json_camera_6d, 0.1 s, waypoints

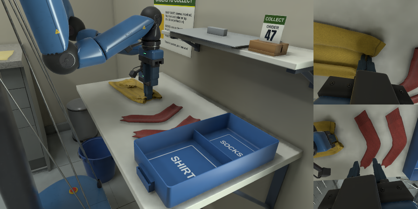R -23 -91 833, -2 90 44, 58 37 -73, 39. L -41 -38 1039, 0 90 44, 56 36 -74, 6. Base. Camera 1257, 1 -90 -44
{"right": {"position": [-0.023, -0.091, 0.833], "rotation": [0.818, -0.242, 0.522, 0.575, 0.371, -0.729], "gripper": 0.039}, "left": {"position": [-0.041, -0.038, 1.039], "rotation": [0.828, -0.241, 0.506, 0.561, 0.363, -0.744], "gripper": 0.006}, "base": [0.000, 0.000, 0.000]}

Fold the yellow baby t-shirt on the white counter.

{"right": {"position": [-0.023, -0.091, 0.834], "rotation": [0.823, -0.238, 0.516, 0.568, 0.371, -0.735], "gripper": 0.039}, "left": {"position": [-0.043, -0.036, 1.042], "rotation": [0.831, -0.233, 0.506, 0.556, 0.379, -0.739], "gripper": 0.007}, "base": [0.000, 0.000, 0.000]}
